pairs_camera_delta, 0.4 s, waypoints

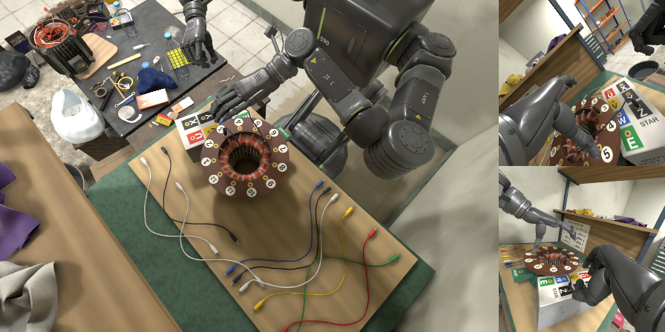R -112 -292 746, 36 80 48, -28 58 -76, 15, tips 17 26 106, 17 67 107, 6 44 74, -10 40 66, -22 39 59. L -32 -154 688, -31 51 80, 83 -26 49, 96, tips 15 29 112, 21 -123 113, 4 -125 113, -13 -125 110, -29 -120 89. Base. Camera 832, -2 -37 -93

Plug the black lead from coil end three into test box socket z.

R: position x=+0 y=+0 z=+0 grip=+1 thumb thumb_x=+0 thumb_y=+0 thumb_z=+0 index index_x=+0 index_y=+0 index_z=+0 middle middle_x=+0 middle_y=+0 middle_z=+0 ring ring_x=+0 ring_y=+0 ring_z=-1 little little_x=+0 little_y=+0 little_z=+0 | L: position x=+4 y=-20 z=+8 rotation rx=-13.0 ry=+3.1 rz=+10.9 thumb thumb_x=+0 thumb_y=+0 thumb_z=+0 index index_x=+0 index_y=+1 index_z=+1 middle middle_x=+0 middle_y=+2 middle_z=+2 ring ring_x=+0 ring_y=+3 ring_z=+2 little little_x=+1 little_y=+2 little_z=+2
